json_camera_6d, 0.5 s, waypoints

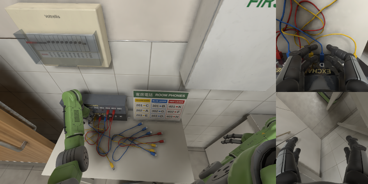R 535 304 630, 0 66 75, -72 -52 46, 126, tips 18 -74 147, 18 74 147, -18 74 147, -18 -74 147. L -349 195 822, 0 66 75, -100 -3 2, 22, tips 18 19 147, 18 -19 146, -18 -19 146, -18 19 147. Base. Camera 1654, 0 -66 -75
{"right": {"position": [0.535, 0.304, 0.630], "rotation": [-0.695, 0.540, -0.476, -0.719, -0.522, 0.458], "gripper": 0.126, "thumb": [0.018, -0.074, 0.147], "index": [0.018, 0.074, 0.147], "middle": [-0.018, 0.074, 0.147], "ring": [-0.018, -0.074, 0.147]}, "left": {"position": [-0.349, 0.195, 0.822], "rotation": [-0.033, 0.752, -0.658, -0.999, -0.026, 0.020], "gripper": 0.022, "thumb": [0.018, 0.019, 0.147], "index": [0.018, -0.019, 0.146], "middle": [-0.018, -0.019, 0.146], "ring": [-0.018, 0.019, 0.147]}, "base": [0.000, 0.000, 0.000]}

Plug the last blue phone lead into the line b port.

{"right": {"position": [0.535, 0.304, 0.629], "rotation": [-0.695, 0.540, -0.476, -0.719, -0.523, 0.457], "gripper": 0.126, "thumb": [0.018, -0.074, 0.147], "index": [0.018, 0.074, 0.147], "middle": [-0.018, 0.074, 0.147], "ring": [-0.018, -0.074, 0.147]}, "left": {"position": [-0.273, 0.240, 0.728], "rotation": [-0.225, 0.731, -0.644, -0.974, -0.170, 0.149], "gripper": 0.021, "thumb": [0.018, 0.019, 0.146], "index": [0.018, -0.019, 0.147], "middle": [-0.018, -0.019, 0.146], "ring": [-0.018, 0.019, 0.147]}, "base": [0.000, 0.000, 0.000]}
